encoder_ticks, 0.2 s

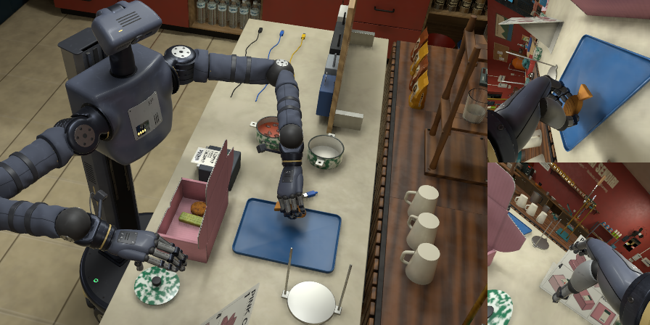R joints 31 94 -18 108 114 -41 -19, 519 -380 239, 37 21 -90, 78 46 43, 96, tips 15 -12 123, 21 106 124, 4 106 125, -13 107 122, -28 104 102. L joints 83 40 -87 95 81 -47 -28, 611 92 59, 37 8 -93, -23 97 0, 37, tips 15 -19 124, 21 -71 125, 4 -70 125, -12 -66 122, -28 -67 109. Torso joints 632. Base. Camera 1086 -893 1280, -40 60 -69, 81 58 3
2404,3114,1845,3281,3350,1577,1833,96,15,-12,123,21,106,124,4,106,125,-13,107,122,-28,104,102,2995,2504,1056,3129,2964,1517,1731,37,15,-19,124,21,-71,125,4,-70,125,-12,-66,122,-28,-67,109,632,0,0,2048

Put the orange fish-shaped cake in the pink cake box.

2405,3115,1844,3280,3352,1577,1831,96,15,-12,123,21,106,124,4,106,125,-13,107,122,-28,104,102,3051,2495,1078,3173,2959,1454,1814,21,16,-26,124,21,-69,125,4,-67,124,-12,-66,122,-28,-67,109,632,0,0,2048
